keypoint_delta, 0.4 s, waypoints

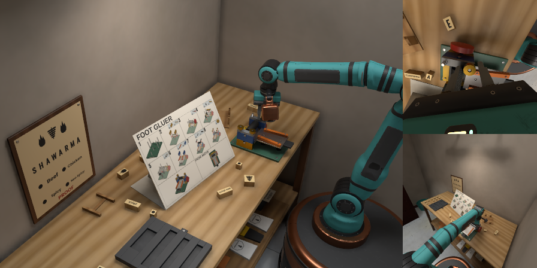R 297 1001 1535, 0 100 1, 100 1 -9, 36. Base. Camera 1110, 1 58 81, 100 -2 0

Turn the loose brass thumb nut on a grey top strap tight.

R499500500513501460490501540 B500500500
